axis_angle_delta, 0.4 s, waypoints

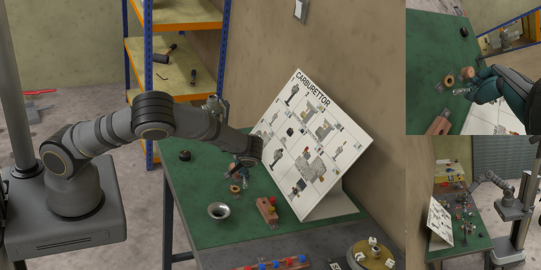R 553 43 80, 34 0 -94, -1 100 0, 8, tips 12 28 104, 20 49 105, 6 49 105. Base. Camera 89 -865 903, 27 78 -56, 95 -29 6

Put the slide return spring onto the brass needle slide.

position: -1.3 10.2 12.0; rotation: -0.02 0.26 0.96 8.2; gripper: 0.0; thumb: 0.2 0.8 -0.2; index: -0.1 -0.4 -0.1; middle: 0.0 -0.3 -0.1
base: 0.0 0.0 0.0
